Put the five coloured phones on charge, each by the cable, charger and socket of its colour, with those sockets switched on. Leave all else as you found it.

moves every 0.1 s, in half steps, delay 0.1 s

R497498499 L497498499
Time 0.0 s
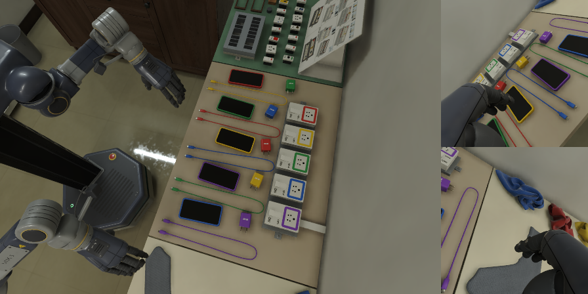C569 R427678247500600500584500446096t515488623i521606624m504606625r487607622l472604602e346661221 L445668360500600500416500554096t515512623i521394624m504394625r487393622l472396602e389666423

R497496499 L497494499
R497486499e500488500 L497486499e502488499
R497474499e500476500 L496474498e502476499
R497464499e500466500 L496464498e502464499
R497456499e501458502 L497454499e502456499
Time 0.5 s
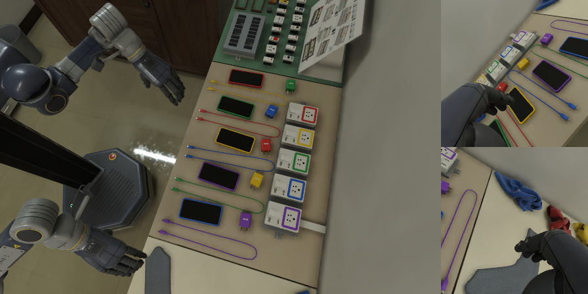C569 R427674247500600500584500446096t515488623i521606624m504606625r487607622l472604602e346658221 L445664360500600500416500554096t515512623i521394624m504394625r487393622l472396602e389663423

R497446499e502452503 L497444499e505450497
R496448501e502454503 L497448499e505454497
R497454499e501458502 L497456499e502458499
R497460499e500462500 L497460499e500460500
R497458499e500460500 L497458499e502460499
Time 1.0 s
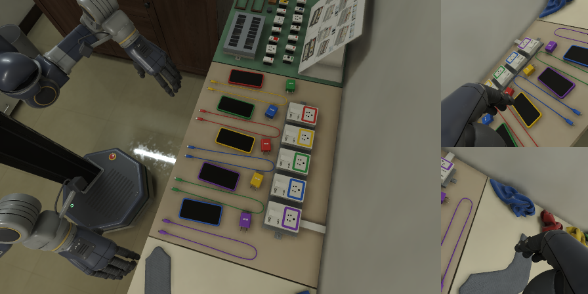C569 R427661247500600500584500446096t515488623i521606624m504606625r487607622l472604602e346646222 L445650360500600500416500554096t515512623i521394624m504394625r487393622l472396602e390650423

R496458498e500460500 L496458501e502460499
R496458498e500460500 L496458501e502460499
R497460499e500460500 L497458499e502460499
R497458499e501460502 L497456499e502458499
R497462499e501464502 L497462499e502462499
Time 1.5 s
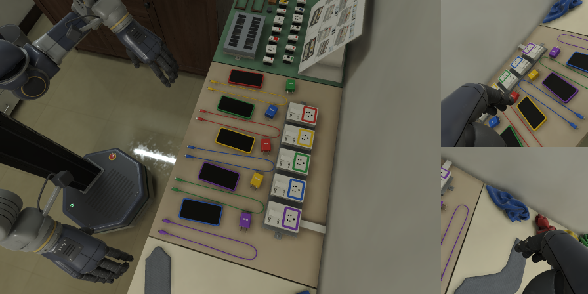C569 R427649247500600500584500446096t515488623i521606624m504606625r487607622l472604602e346634221 L445639360500600500416500554096t515512623i521394624m504394625r487393622l472396602e390639423

R496462501e501466502 L497462499e502464499
R496464501e501466502 L497464499e503466498
R497468499e500470500 L496468498e502470499
R496468498e500470500 L496468498e503470501
R496468498e500468500 L497468499e503468501
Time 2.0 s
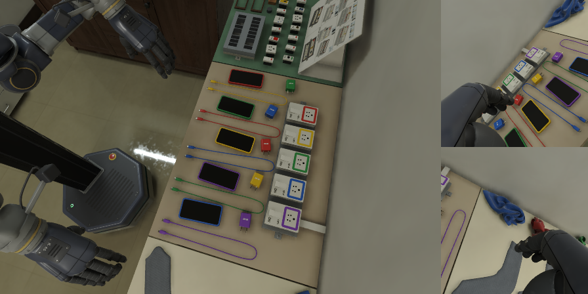C569 R427639247500600500584500446096t515488623i521606624m504606625r487607622l472604602e346623221 L445628360500600500416500554096t515512623i521394624m504394625r487393622l472396602e390627423

R497476499e499472498 L497474499e498472501
R497488499e499484498 Le498486501
hold
hold
hold
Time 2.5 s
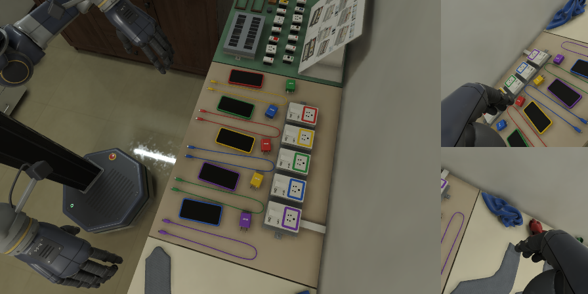C569 R427636247500600500584500446096t515488623i521606624m504606625r487607622l472604602e346618221 L445626360500600500416500554096t515512623i521394624m504394625r487393622l472396602e389624423

hold
hold
B501503499
B504510496
L498498501 B507519492
B511529489
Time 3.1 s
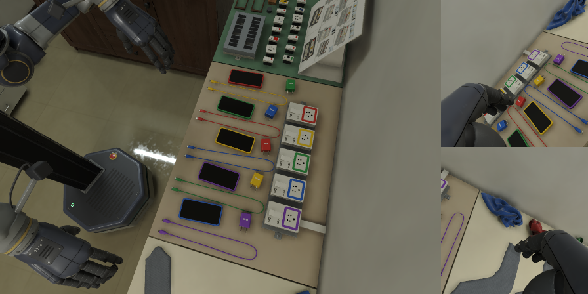C569 R428636247500600500584500445096t515488623i521606624m504606625r487607622l472604602e347619222 L446625360500600500416500555096t515512623i521394624m504394625r487393622l472396602e391624424

B514537486
B517543483
B519549480
B521553478
B523556477
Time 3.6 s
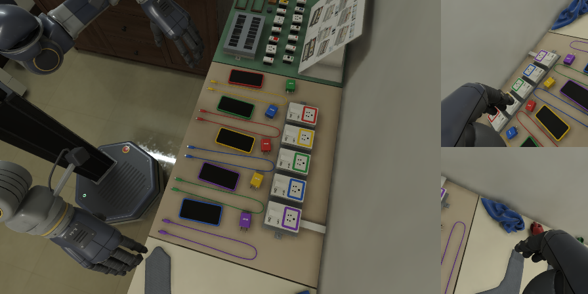C569 R444636254500600500580500440096t515488623i521606624m504606625r487607622l472604602e363619236 L470625365500600500420500560096t515512623i521394624m504394625r487393622l472396602e423624434

B523558477
B523559476
B523558476
B522555478
B520551480
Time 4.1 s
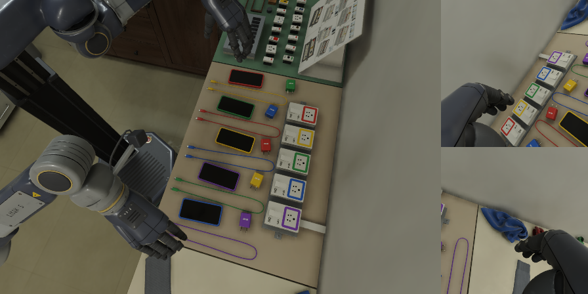C569 R464636261500600500575500433096t515488623i521606624m504606625r487607622l472604602e379618248 L499625369500600500425500567096t515512623i521394624m504394625r487393622l472396602e454624440

B518546481
B516540483
B513533487
B509525490
B506516493
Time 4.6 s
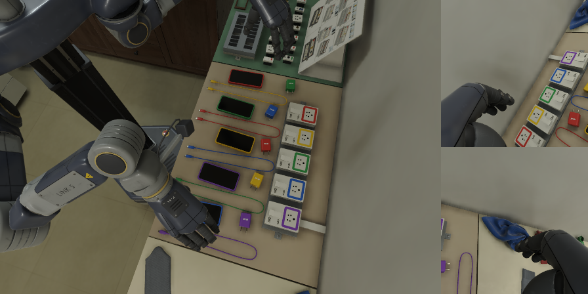C569 R482636265500600500570500428096t515488623i521606624m504606625r487607622l472604602e397619258 L525625371499600500430500572096t515512623i521394624m504394625r487393622l472396602e485623445

B503507497
hold
hold
hold
hold
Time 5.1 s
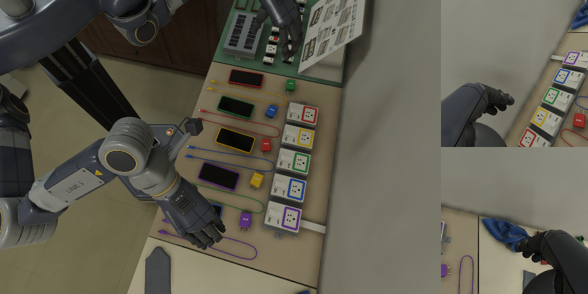C569 R483636265500600500569500427096t515488623i521606624m504606625r487607622l472604602e398619259 L526625370500600500431500572096t515512623i521394624m504394625r487393622l472396602e488623445

hold
hold
hold
hold
hold
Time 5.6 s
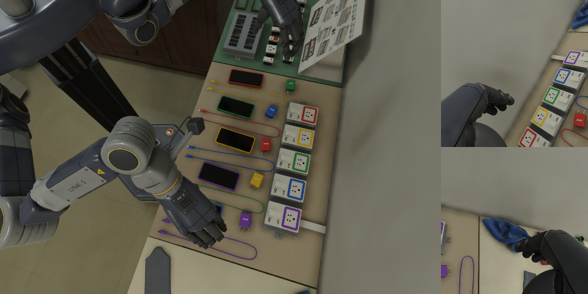C569 R484636265500600500569500428096t515488623i521606624m504606625r487607622l472604602e398618259 L527625371500600500431500572096t515512623i521394624m504394625r487393622l472396602e488624445

Li499500500m500513500r500505501
L498500501i497500500m500539491r500528499l501515506
Li495500500m501557468r501560478l505546502
Li495500500m502547453r502559452l507564478
Lm502524459r503536447l506548454
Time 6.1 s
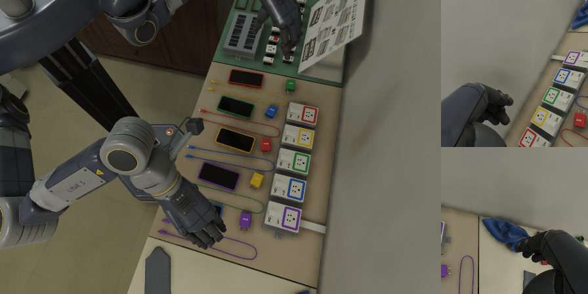C569 R483636265500600500569500428096t515488623i521606624m504606625r487607622l472604602e398618259 L527625371500600500431500572084t515512623i518394624m504433616r486424620l473414609e488624445

Lr502509466l503521458
hold
Lr500499497l500499493
Lr500500498l500499497
Lr500500499
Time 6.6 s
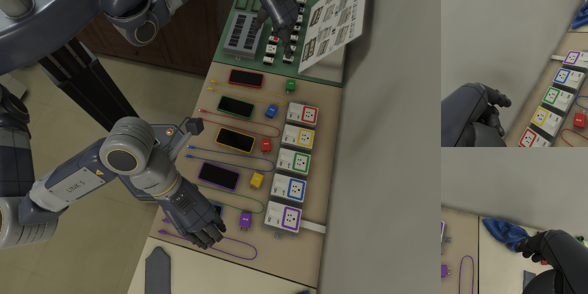C569 R483636265500600500569500428096t515488623i521606624m504606625r487607622l472604602e398618259 L527625371500600500431500572072t515512623i515395624m506456575r490460567l478462561e488624445

L497502499t500494502i500512502l501499499
L498510497498496501500t500488502i500517502
L498526494495492503500t500489501i500516501
L499548488491488508500t500489500i500511500
L501568484488482511500t500491499i500510500
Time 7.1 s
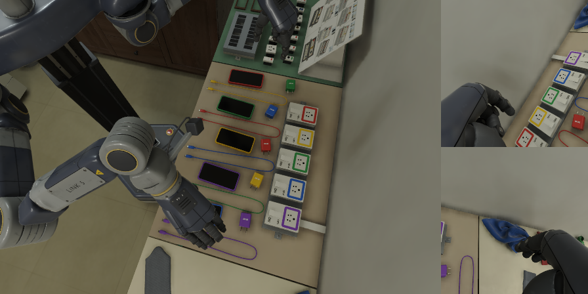C569 R483636265500600500569500428096t515488623i521606624m504606625r487607622l472604602e398618259 L527630369497600497428500569052t515501625i515412626m506456575r490460566l479461560e487626446

L502584479484478511500t500490500i500505500e486564505
L501594477482474513500t500489500i500504500e481574504
L501598477482474513500t500490500i501510499m500500499r500500499l500500499e475582503
L501600477481474511500t500501500i500502500r500500499e469584497
L501600477480474509500t500498500i500504500r500500499e462586495
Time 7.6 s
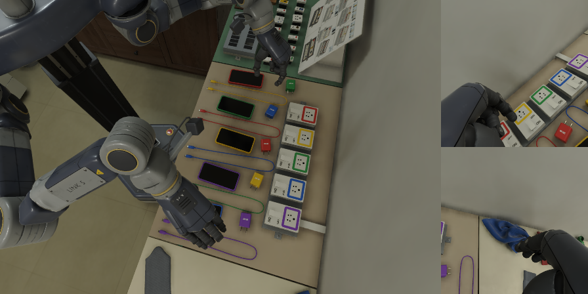C569 R483636265500600500569500428096t515488623i521606624m504606625r487607622l472604602e398618259 L528655363488597480414500552031t515486625i516424625m506456574r490460566l479461560e483645447

L501600477479474508500i499496500r500500501e456588489
L501600477479474508500r500500501e449590482
R498498501 L500600478479474508500t500499500e441588475
L500600478480474506500e434586468
L500600478479474505500e427584461
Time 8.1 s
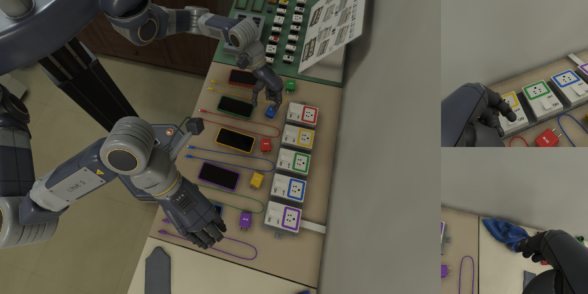C569 R483636265500600500569500428096t515488623i521606624m504606625r487607622l472604602e398618259 L529684355487589457404500528032t515486625i515421625m506456574r490460566l479461559e469670443

L498602477478472503500e418580452
L500590478481476504500
L499562484486484500500e440552449
L499542491490488500500e435560414
L499534491493490500500e428562379
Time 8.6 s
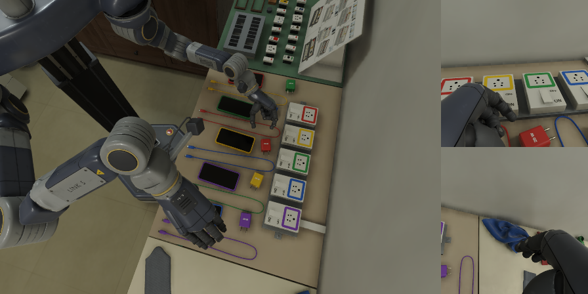C569 R483636265500600500569500428096t515488623i521606624m504606625r487607622l472604602e398618259 L531707349496579439400501507032t515486625i515420625m506456574r490460566l479461559e445694425

L496532491494492502500e440544388
L495528493496494501500e459524419
L498518497497496499500
R497498502 L497506499
hold
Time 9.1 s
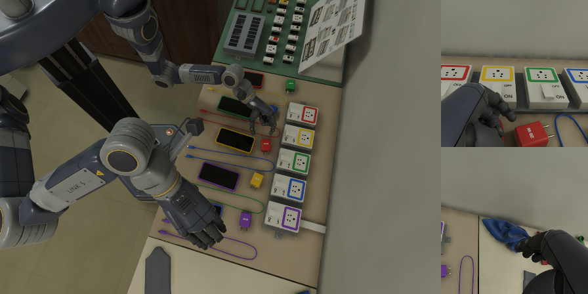C569 R483636265500600500569500428096t515488623i521606624m504606625r487607622l472604602e398618259 L531714347499577436400500502032t515486625i515420625m506456574r490460566l479461559e435700406

hold
hold
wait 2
L496498501
L494498502
hold
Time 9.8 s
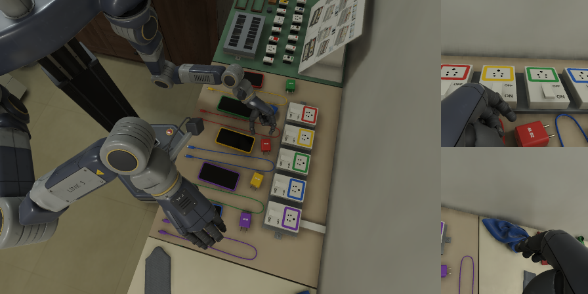C569 R483636265500600500569500428096t515488623i521606624m504606625r487607622l472604602e398618259 L530714347499577436400500502032t515486625i515420625m506456574r490460566l479461559e434700406

hold
L498498501
L502502499
L507506495498498501500e509500503
L512514489e514500503
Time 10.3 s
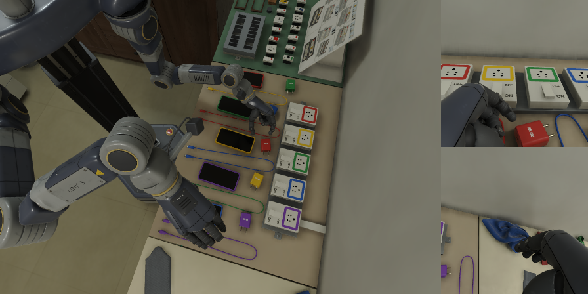C569 R483636265500600500569500428096t515488623i521606624m504606625r487607622l472604602e398618259 L531714347499577436400500502032t515486625i515420625m506456574r490460566l479461559e435700405

L516522484e518498505
L517526483e519498504
L515528480e516500499
L508528480e508500494
L503524483
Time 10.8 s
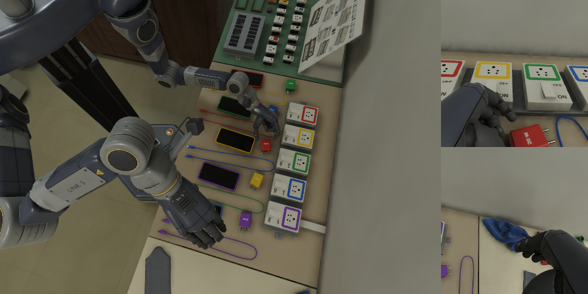C569 R483636265500600500569500428096t515488623i521606624m504606625r487607622l472604602e398618259 L535720343499576435400499501032t515486625i515420625m506456574r490460566l479461559e438700406

L498520487
L498516490499498498500
L497512492
L498504497
L497500499
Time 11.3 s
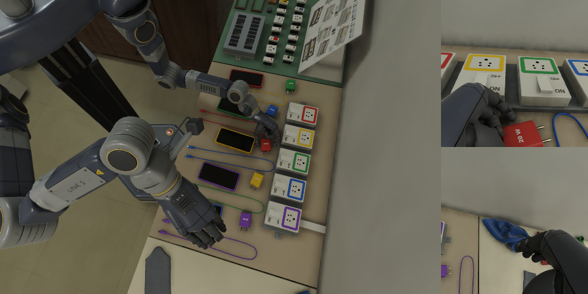C569 R483636265500600500569500428096t515488623i521606624m504606625r487607622l472604602e398618259 L536726339500576435400500500032t515486625i515420625m506456574r490460566l479461559e438700404

L497500499
Lt500491500i500508500
Lt500494499i501506500
Lt502475494i503524495m500500498r500500498l500500499
Lt504456482i506542482m500500497r500500497l500500497
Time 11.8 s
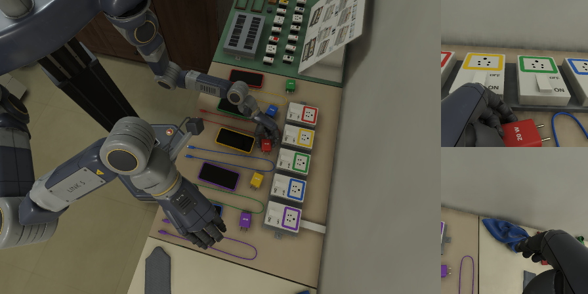C569 R483636265500600500569500428096t515488623i521606624m504606625r487607622l472604602e398618259 L536726338500576435400500500020t515478624i516428625m506457573r490460566l479461559e438700404

Lt507447471i509551470m500500497
Lm500500497r500500497l501499497
Lt508449471i508551468m500500497r500500497l501499498
Lt507455475i510555468m500500497l501499498
L498498501t506459477i510556469m500500497r500500497l500500498
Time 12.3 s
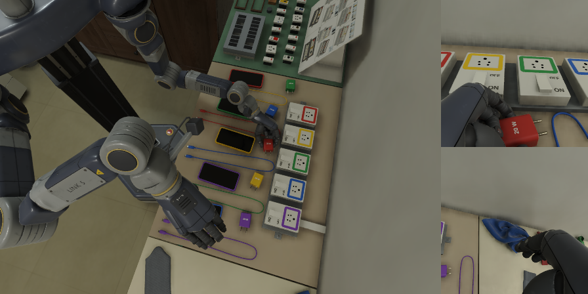C569 R483636265500600500569500428096t515488623i521606624m504606625r487607622l472604602e398618259 L536726339500576435400500500014t516469622i515423624m506456569r490460561l479460555e438700404

Lt505463481i508552476m500500497l500500498
Lt504466484i508549479m500500497r500499497l500500498
Lt503468486i507547482m500500497l500499498
L498496501t503470487i507546482m500500497r500499498
L497490499m500500497r500499498
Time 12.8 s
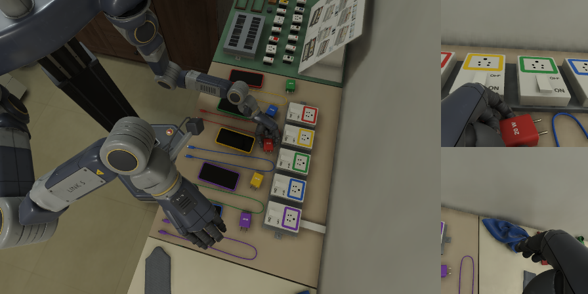C569 R483636265500600500569500428096t515488623i521606624m504606625r487607622l472604602e398618259 L536726339500576435400500500016t516471623i515425624m506456565r490459558l479459552e439700404

L496476501t503470487i506540485m500499498l500499499
L492460503t502473490i505536488r499499499
L489450505t502474491i505533490r499498499
L483446504t502474491i505531490
L483454504t502477492i503526492
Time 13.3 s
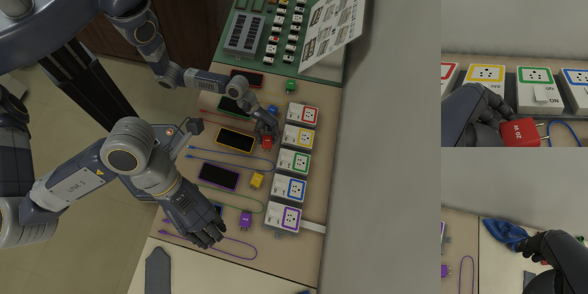C569 R483636265500600500569500428096t515488623i521606624m504606625r487607622l472604602e398618259 L534717339500576435400500500019t515475624i518429625m506455563r490457556l478458551e439700405

L488468504t503479493i500523493
L492482503
L494492502t504473492i502528491
Lt505469489i503531488
Lt505467488i504533487
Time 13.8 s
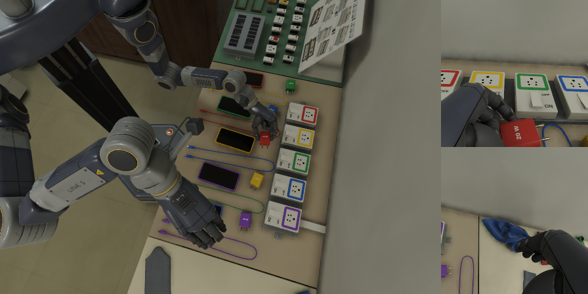C569 R483636265500600500569500428096t515488623i521606624m504606625r487607622l472604602e398618259 L532711340500576435400500500019t515476624i514430625m506455563r490457556l478458551e438700404

Lt504468489i505531489
L501496502503502501500t503470490i505529490
L505492504507508500500t503471491i505527491
L509484506513516498500t503473492i505525492e554486543
L517476510521526495500t502475493i504524493
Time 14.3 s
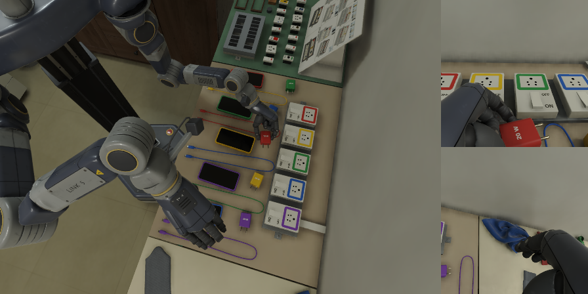C569 R483636265500600500569500428096t515488623i521606624m504606625r487607622l472604602e398618259 L533710340497579438400500505019t516476624i515430625m506455563r490457556l478458551e441699406

L525472515530536494500t502477493i503523493
L530466516535542490500i502523493
L533466516537546487500
L534472518537546484500t502475492i502525492
L534480520535546481500t502474491i503526491
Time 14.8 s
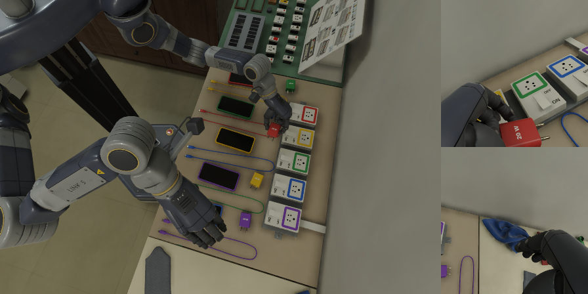C569 R484636265500600500569500428096t515488623i521606624m504606625r487607622l472604602e398618259 L541703345487594469409501542019t516476624i516429625m506455563r490457556l478458551e467687420

L535488522533546477500t503473491e555446520
L536492524531546474500t502474492
L535496527528546471500i504525492
L534498525524546468500
L535498527522546465500t502475493i504524493
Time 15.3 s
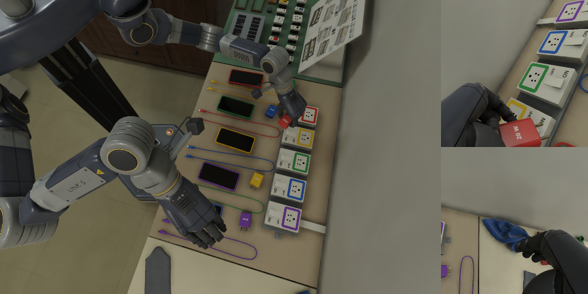C569 R483636265500600500569500428096t515488623i521606624m504606625r487607622l472604602e398618259 L554701354508600503440502580019t516476624i514429625m506455563r490457556l478458551e482673426

L534500528519546465500t502476493
L533500530517546464500t501477493i504523493
L533500530513546462500i503522493e492494520
L534502532509548460500
L534502532506548459500t502475492i504525492
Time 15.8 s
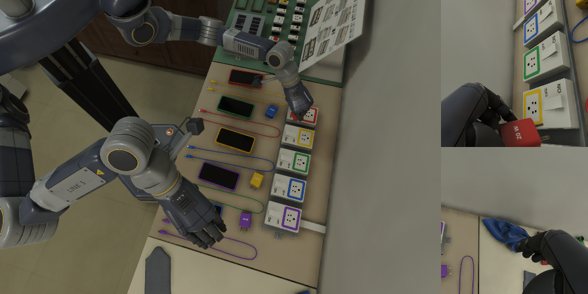C569 R483636265500600500569500428096t515488623i521606624m504606625r487607622l472604602e398618259 L564702361541591506478503597019t515476624i514429625m506455563r490457556l478458551e481671430

L534506532503546459500
L533510530499544460500
L534514528498540465500t502474492i503526492
L529516521498532472500t502473491i503527491
L524518510499522481500
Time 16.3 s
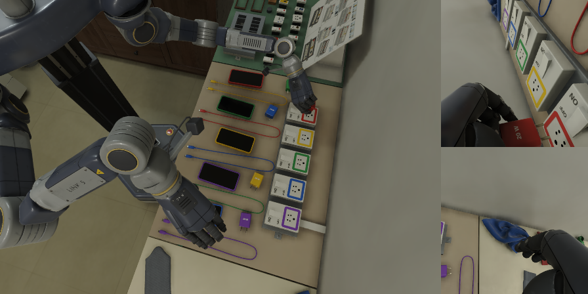C569 R483636265500600500569500428096t515488623i521606624m504606625r487607622l472604602e398618259 L576705369570569482522504598019t515476624i514429625m506455563r490457556l478458551e477674430

L517516503499512488500t502474492i505526492
L508510502t502475492i505525492
L502504499
hold
Lt503472491i502528490
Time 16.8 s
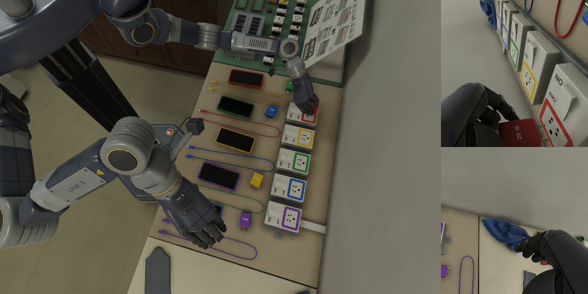C569 R483636265500600500569500428096t515488623i521606624m504606625r487607622l472604602e398618259 L579708369572566478527503596019t515476624i518429625m506455563r490457556l478458551e479675428

Lt503471490i502529489
Li502530489
Lt504471490
Lt505470490
hold
L496500501497498499500
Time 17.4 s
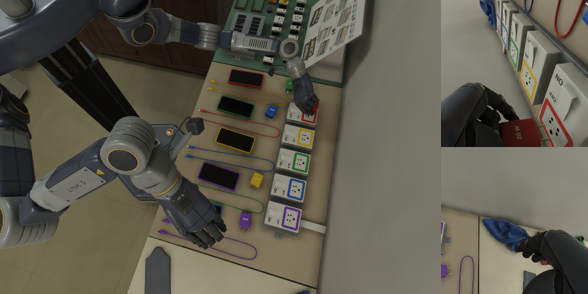C569 R483636265500600500569500428096t515488623i521606624m504606625r487607622l472604602e398618259 L579708369572566478527503596019t515476624i518430625m506455563r490457556l478458551e479675428

L496502501493496500500t504471490i502528490
L496504501490496500500t503472491i501527491
L496504501492496498500
L496502501
L497502499t504473491i504526491
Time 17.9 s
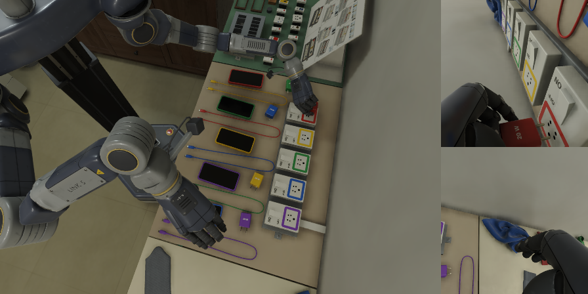C569 R483636265500600500569500428096t515488623i521606624m504606625r487607622l472604602e398618259 L579709369573564476524508597019t516476624i515429625m506455563r490457556l478458551e477677427

L497506499t503476493i504523493
L497508499t502478494i503521494
L496510501
L497514502t504464486i506535486m500500501r500500501
L497518502t507449472i510549472
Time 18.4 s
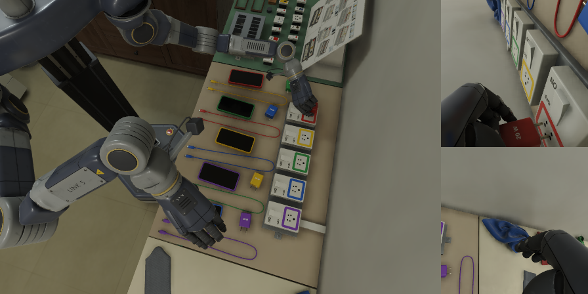C569 R483636265500600500569500428096t515488623i521606624m504606625r487607622l472604602e398618259 L579711369573564476524509597019t515476624i514429625m506455563r490457556l478458551e476678426

L498522504t509448470i511551469
L501516504t510446468i512552467
L499514506t511449470i512555466m500500499r500500499e504496502
L499510506t510451471
L496510505t511453472
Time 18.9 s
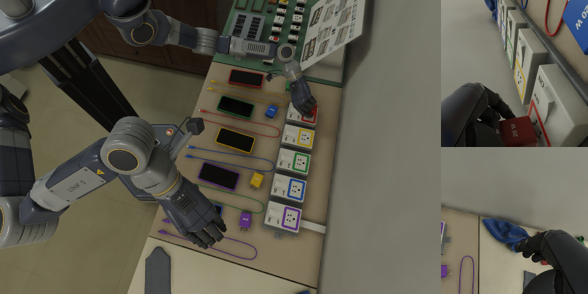C569 R483636265500600500569500428096t515488623i521606624m504606625r487607622l472604602e398619259 L580714370573564476524509597016t513470623i514424624m506454564r490457557l478458551e477678426

L495512503t511456473i513561466
L497512502
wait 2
L496508501t509466483i509551480
L497506499t503488496i502519497
L496504498t500501500i500499500
